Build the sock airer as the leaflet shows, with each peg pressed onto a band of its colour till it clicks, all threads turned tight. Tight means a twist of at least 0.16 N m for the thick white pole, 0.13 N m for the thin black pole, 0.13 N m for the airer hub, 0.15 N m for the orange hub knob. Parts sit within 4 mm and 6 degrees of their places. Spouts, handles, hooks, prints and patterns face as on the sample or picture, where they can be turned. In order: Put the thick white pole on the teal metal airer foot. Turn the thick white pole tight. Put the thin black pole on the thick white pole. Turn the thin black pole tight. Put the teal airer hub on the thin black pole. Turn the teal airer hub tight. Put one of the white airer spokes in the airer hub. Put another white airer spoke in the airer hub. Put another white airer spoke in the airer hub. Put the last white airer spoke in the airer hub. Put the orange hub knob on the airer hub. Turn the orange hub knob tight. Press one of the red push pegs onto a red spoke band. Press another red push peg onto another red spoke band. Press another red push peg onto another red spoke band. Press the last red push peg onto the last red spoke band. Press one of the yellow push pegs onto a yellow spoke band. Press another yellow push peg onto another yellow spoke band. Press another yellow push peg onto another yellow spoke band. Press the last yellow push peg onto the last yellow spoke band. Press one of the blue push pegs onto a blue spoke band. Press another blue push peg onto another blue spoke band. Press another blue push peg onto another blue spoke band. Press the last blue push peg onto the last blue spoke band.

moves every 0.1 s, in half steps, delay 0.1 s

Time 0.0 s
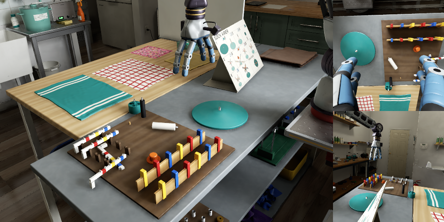C530 R521587479499600500432500427126t518426647i518574647m482574647r482426647e612501488

hold
R501494499
R503482497e503484494
R504464496e504468490
R504450496e507460487
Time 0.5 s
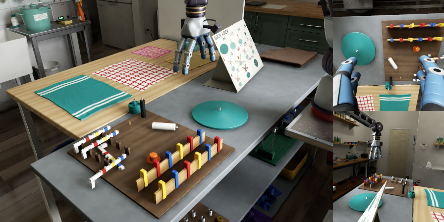C530 R522582478499600500432500427126t518426647i518574647m482574647r482426647e613497487

R501450499e506462489
R500454500e504464487
R499456501e501464487
R497462503e499466487
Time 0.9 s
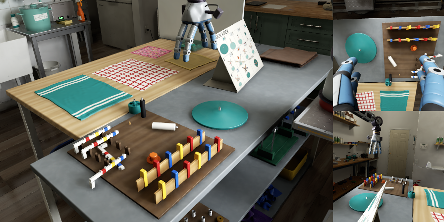C530 R522573478499600500432500427126t518426647i518574647m482574647r482426647e614491485

R496472504e496470487
R496488504
hold
R497502503
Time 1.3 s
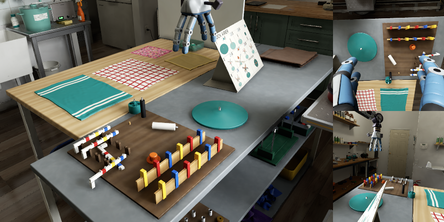C530 R521569479499600500432500427126t518426647i518574647m482574647r482426647e613486482

hold
hold
R497524503499496504500t500502500i500498500m500498500r500502500
R492554508497492511500t500505500i500495500m500495500r500505500
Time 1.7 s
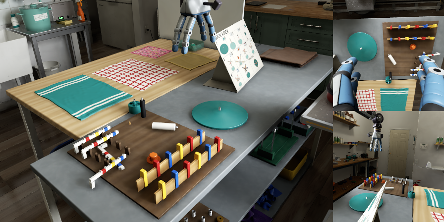C530 R521569479499600500432500426126t518426647i518574647m482574647r482426647e613486483

R486586517496488524500t500508500i500492500m500492500r500508500
R483606520496484535500t500510500i500490500m500490500r500510500
R483620523499480544500t500510500i500490500m500490500r500510500
R480626523504478550500t500508500i500489500m500489500r500511500
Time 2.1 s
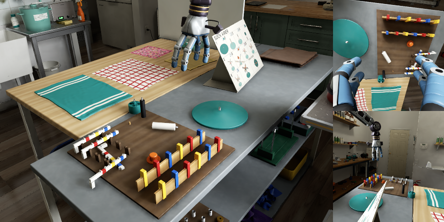C530 R517588482480598497441486420111t518437647i518563647m482563647r482437647e614485484

R480628523513476552500t500506500i500489500m500489500r500511500
R480626520520476551500t500505500i500489500m500489500r500511500
R484614518525480545500t500506500i500489500m500489500r500511500
R486602520527486538500t500507500i500489500m500489500r500511500
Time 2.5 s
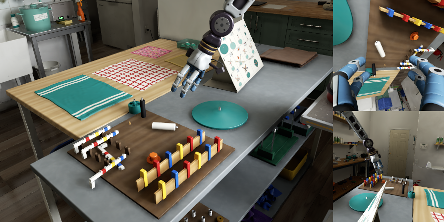C530 R512614487448586500463477410089t518445647i518550647m482550647r482450647e609488486

R486600520530488535500t500508500i500489500m500489500r500511500
R483610520532486533500t500508500i500489500m500489500r500511500
R483610517534488528500t500508500i500495500m500495500r500505500
R486592514527492521500t500509500i500495500m500495500r500505500
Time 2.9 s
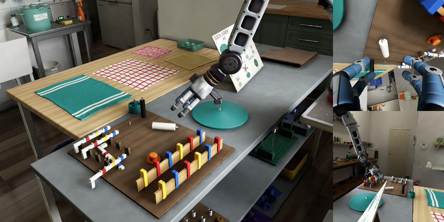C530 R508635491429570510477491403066t518455647i518537647m482537647r482463647e591501484

R489562508518494513500t500509500
R494532506t500505500
R499510501503500503500t500505500
Rt500504499i500493499m500493499r500507499
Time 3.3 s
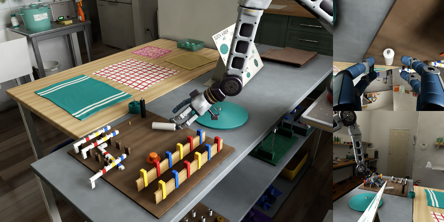C530 R506646493423562515480500402054t518464647i518534647m482534647r482466647e579516483

Rt500501500i500499500m500499500r500501500
R497502500t500503500i500498500m500498500r500502500
R490508501t500506500i500496500m500496500r500504500
R482516501t500509500i500492500m500492500r500508500
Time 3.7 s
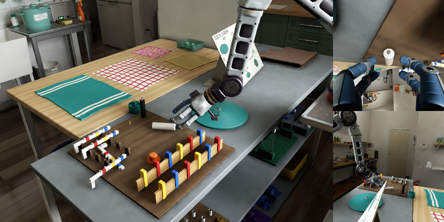C530 R506646493423562516480500402048t518468647i518531647m482531647r482469647e579516483

R475520503t500511500i500489500m500489500r500511500
R473522504500498500500t500511500i500488500m500488500r500511500
R477520503t500511500i500489500m500489500r500511500
R484514501t500507498i500490497m500490497r500511497
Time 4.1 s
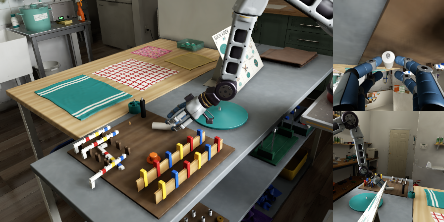C530 R500651494423562515481500402023t518481647i518520647m482517647r482482647e575521484

R492510500501498499500t500518492i500473487m500475488r500525488
Rt500530483i500458474m500464476r500536476
R500508500500500500500t501533480i500454469m500467475r500533475
Rt501534480i500452468m500468477r500532477
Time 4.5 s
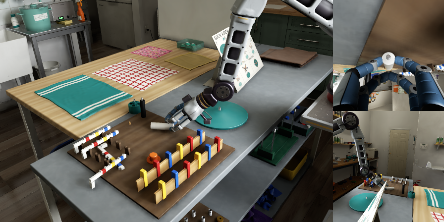C530 R499651494423562515481501402020t518483646i518519646m482505641r482495641e575522484

hold
R501508499501500499500
hold
R501502499500500500500
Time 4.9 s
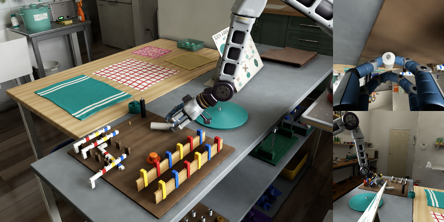C530 R499651494423562515481501402020t518483646i518519646m482505641r482495641e575522484

R501484499499500501500
R503456500500494497500
R510418504503484486500
R524396513509472472500
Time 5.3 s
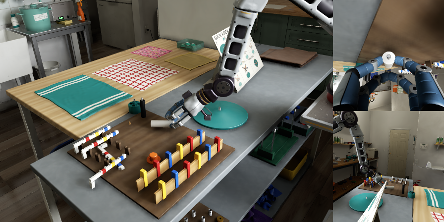C530 R500645494424564513484501401020t519483646i518519646m482505641r482495641e577518484

R549394521514464458500
R568414528520460449500
R573442531524462448500
R569468533526466449500
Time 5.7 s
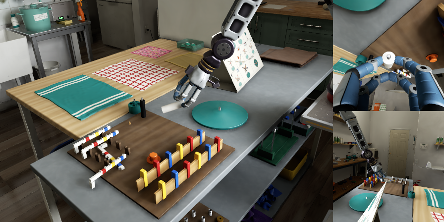C530 R511626498444583504512513402020t519483646i518519646m482505641r482495641e596497490

R572482530528466446500
R578492533533462439500
R585500534537458429500
R586510533538460425500
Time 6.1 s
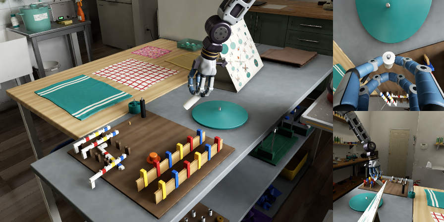C530 R528623505479597514544522413020t519483646i518519646m482505641r482495641e604492490

R583516530538464425500
R582524531538466425500
R574526528534472432500
R561524521527480445500
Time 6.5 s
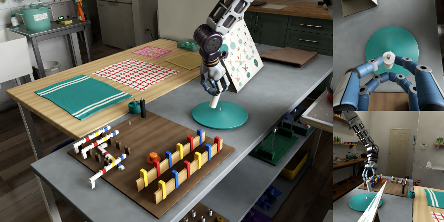C530 R547627512523589539574510433020t519483646i518519646m482505641r482495641e595498487

R542518514517488463500
R521510507510494482500
hold
hold
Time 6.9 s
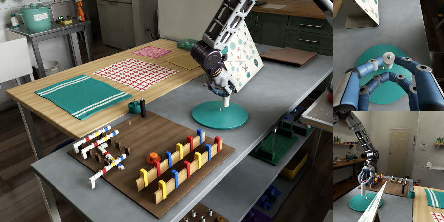C530 R554629515538577551580500440020t519483646i518519646m482505641r482495641e588505484

hold
R489506506497502500500
R476510510496502499500
R469514514496502499500
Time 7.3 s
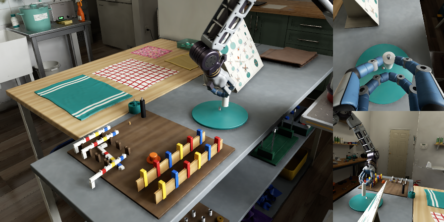C530 R553630516539578550579500439020t519483646i518519646m482505641r482495641e587506484

R475514511496500499500
R484518510
R494516503
R500516500
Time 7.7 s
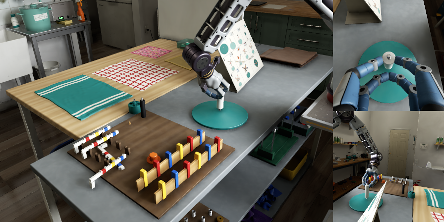C530 R549633518540578548579497439020t519483646i518519646m482505641r482495641e583510486

R501514499
R500510500
Rt499533481i501452467
hold
R499506499499500501500
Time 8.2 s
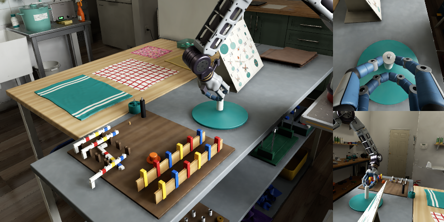C530 R549635518540578548579497439020t519484645i518519646m482505641r482495641e582512486

R499506499499504501500
R496506501499516501500
R494506503499528501500
R492506506499538501500
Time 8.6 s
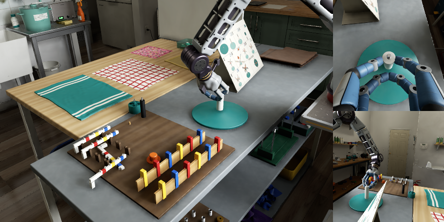C530 R548635518543578545574498433020t519484645i518519646m482505641r482495641e581513487

R493506507499540499500
R494506503499528499500i501452467
R497506500499512501500t499533482i501452467
Ri501452467
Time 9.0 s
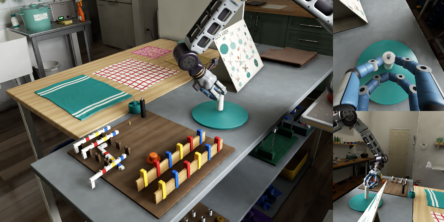C530 R548635519552578534558497418019t519484645i518519646m482505641r482495641e578517492

Ri501452467
R500500500500500500500i501452467
Ri501452467
Ri501452467
Ri501452467
R500500500500500500500i501452467
hold
Rm500469477r500531477
Rm500470477r500530477
Rt500531483i500453469m500472479r500528479
R499502499497498500500t500516493i500474489m500487491r500513491
R499506499496496499500t500499500i500499500m500503500r500497500
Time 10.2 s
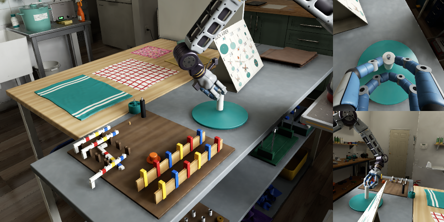C530 R548635519552578534557498418020t518483646i518519646m482505641r482495641e579516492

R499508499494496497500i500501500m500504500r500496500
R499508499494494497500m500504501r500496501
R503502500486490508500t500499500m500503501r500497501
R507494499472486525500i500500499
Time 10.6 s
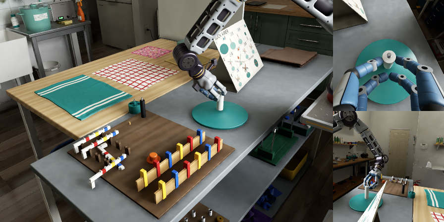C530 R547636519552579534560495420024t518482646i518521647m482508641r482492641e578517492

R511488500458476540500t500494500i500504500m500506501r500494501
R514488500449462548500t500490500i500508500m500514503r500486503
R516488501450456549500m500514504r500486504
R514490503460460545500t500497500i500503500m500511503r500489503
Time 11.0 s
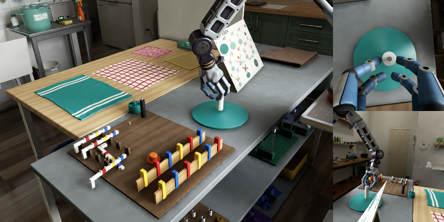C530 R549635518526595517575491434033t518476646i518524646m482515643r482485643e592502497

R508494503473472532500t500501501i500499500m500506502r500494502
R503496503489488517500
Rm500502501r500498501
hold
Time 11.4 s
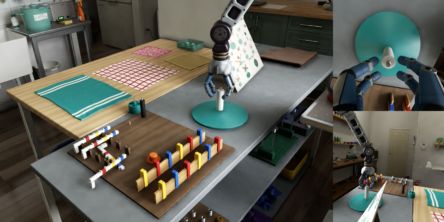C530 R550633518500600500588500452038t518473647i518527646m482526646r482474646e603494502

hold
R503500500499502499500t500504500i500497500m500497500r500503500
R501500501499508499500t500507500i500494500m500493500r500507500
R499500504500524500500t500510500i500491500m500490500r500510500
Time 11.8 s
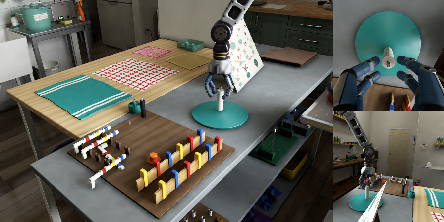C530 R550633518501600500587499451034t518475647i518525646m482525647r482475647e603494503

R494500506500544500500t500506500i500489500m500489500r500511500
R492500508500574500500t500500499i500495500m500495500r500505500
R492502511501600499500t501503499i500498500
R493502516501614499500t501517494i500480492m500483492r500517492
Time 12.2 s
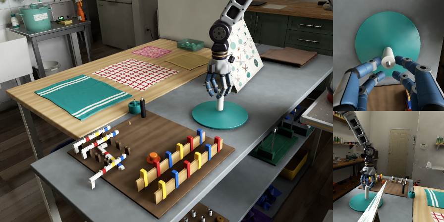C530 R549633520500600499560499420025t518479647i518520647m482516647r482485647e602495503

R494500517501616499500t500530487i500463480m500466480r500534480
R499500518501616499500t500537479i500452467m500459470r500541470
R503500517501616499500t500535479m500468476r500532476
R507500516501616499500t500534480i500453469m500469478r500531478
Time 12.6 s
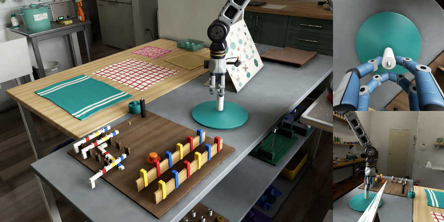C530 R548634523501600500481500402021t518483647i518519647m482505642r482495641e602496505

R508500514501616499500t500533481i500454470m500470479r500530479
R511498511501616499500t500533482i500455471
R514498509501616499500
R516500507501616499500
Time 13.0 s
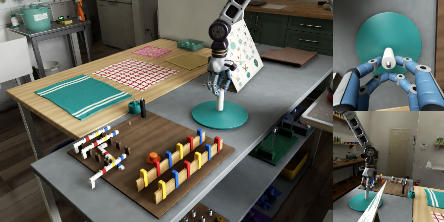C530 R550634526501600499414500448021t518483646i518519647m482505642r482495642e602495507

R517500503501616499500m500470480r500529480
R517498500501618499500t501532482i500455472
R517498497501618499500
R516500493501616499500
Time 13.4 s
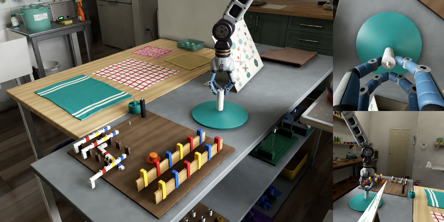C530 R554634526500600499405501530021t518482646i518519647m482505642r482495642e604494507

R513500490501616499500
R510498487501616499500
R507500484501616499500
R504500484500616500500
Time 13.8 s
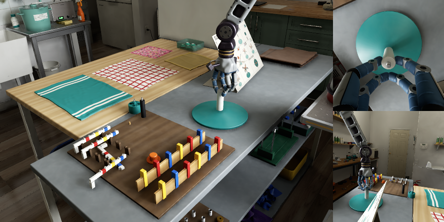C530 R557634524500600500458500591021t519482646i518519647m482505642r482495642e606493506

R501500484500618500500
R497500483501618499500
R494500483501616499500
R492500486500616500500
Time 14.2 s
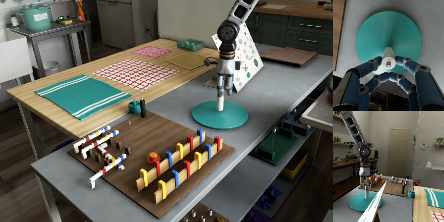C530 R556634520500600500540500591021t519482646i518519647m482505642r482495642e606492504

R489500489500618500500
R486500491500618497500
R486500494500612497500
R489500497500594500500
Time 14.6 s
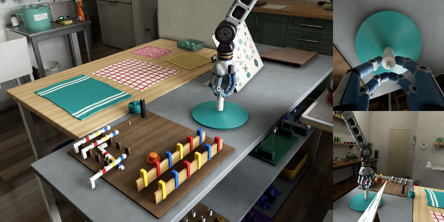C530 R554634518501600500595500531021t519482646i518519647m482505642r482495642e604493503

R492500500500570500500
R494500500501540499500
R500500500t499532483i501455472m500471480
R503500500500502500500i501455472
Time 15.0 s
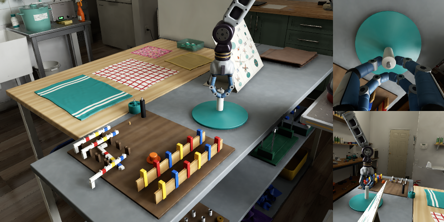C530 R552634518500600500599500489021t519483646i518519647m482505642r482495642e603494503

Ri501455471
Rt500532483i501455472
R500500500500500500500i501456472
Ri501456472
Ri501456472
Ri501456472
Rt500528486i501461477m500474483r500525484
R501500499500496500500t500512495i501482493m500488494r500511494
R501500499500494500500t500499500i500500501m500501500r500499500
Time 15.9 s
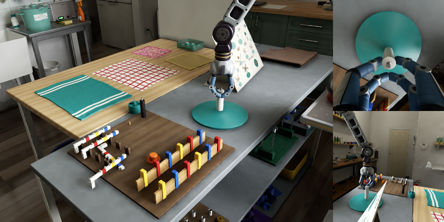C530 R552634518500600500599500488021t518482647i518519647m482505642r482495642e603494503

R501500499500492500500i500501500m500502500r500499500
R501500499500490500500m500502500r500499500
R506500500500474500500t500500499m500501500r500499500
R508500500500454500500t500499500i500501500m500502500r500498500
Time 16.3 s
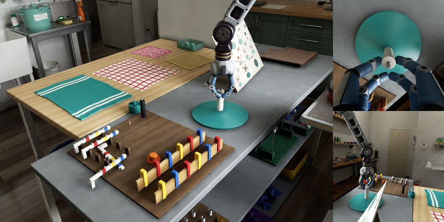C530 R552634518500600500600500494026t518480647i518521647m482508643r482493642e604494502

R511500503500426500500t500495499i500505499m500508501r500492501
R514500506500402500500t500492500i500508500m500515503r500485503
R514498509497388500500t500494500i500506500m500515503r500485503
R514498511497384500500t500498500i500502500
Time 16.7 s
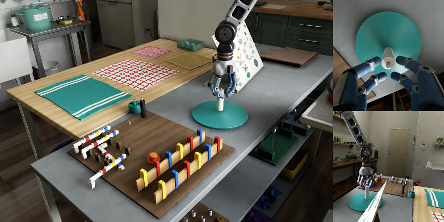C530 R554634518500600500590500543035t518475646i518525647m482515644r482486644e605493503

R511500514499384501500t500501500i500499500m500506502r500494502
R507500516499384501500m500503501
R503500517499386501500r500498501
R501500518499386501500m500501500
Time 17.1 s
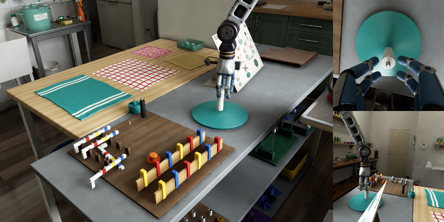C530 R557633521500600499518501598038t518473647i518527647m482525647r482474647e606492505

R497500517500384500500
R493500516500384500500
R490500513499384501500
R487500513499384501500
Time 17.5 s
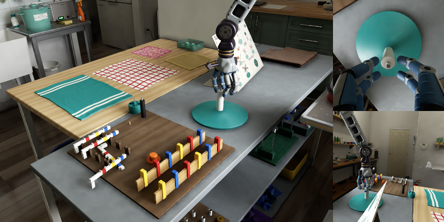C530 R556633525501600500448501585037t518473647i518527647m482526647r482474647e606493506

R484500510499384501500
R483500506499384501500
R484500501499386501500
R483500497499386501500
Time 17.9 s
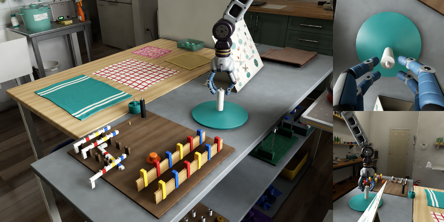C530 R553633527500600499402500518037t518473647i518527647m482526647r482474647e604494507

R483500494499384501500
R484500493499384501500
R487500490499384501500
R489500486500384503500
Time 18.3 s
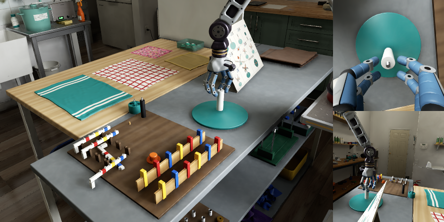C530 R549633526500600499427500432037t518473647i518527647m482526647r482474647e602495507

R492500483500384503500
R497500483500386500500
R500500483500386500500
R503500483499384501500
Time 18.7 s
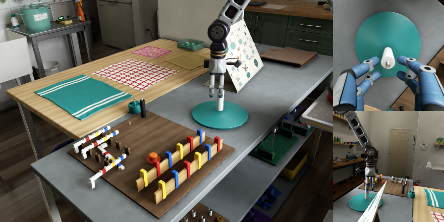C530 R548633523500600500492500400037t518473647i518527647m482526647r482474647e602495505

R506500483499384501500
R509500486499386501500
R511498489500402500500
R510500493500426500500
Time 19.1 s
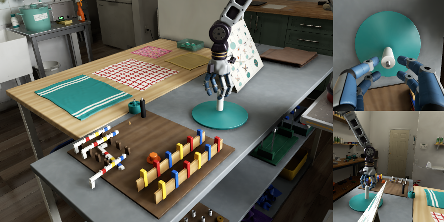C530 R549633519500600500568499427037t518473647i518527647m482526647r482474647e602495503

R506500497500456500500
hold
hold
hold
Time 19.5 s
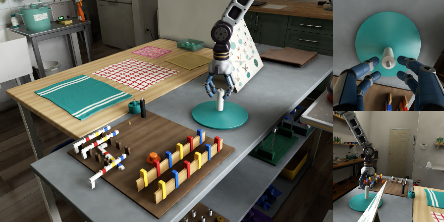C530 R550633518500600500590500456037t518473647i518527647m482526647r482474647e603494503

R500500500500504500500t500503500i500497500m500497500r500503500
R499500499500508500500t500506500i500493500m500494500r500507500
R496500501500524500500t500509500i500490500m500491500r500510500
R493500504500544500500t500510500i500489500m500489500r500507500
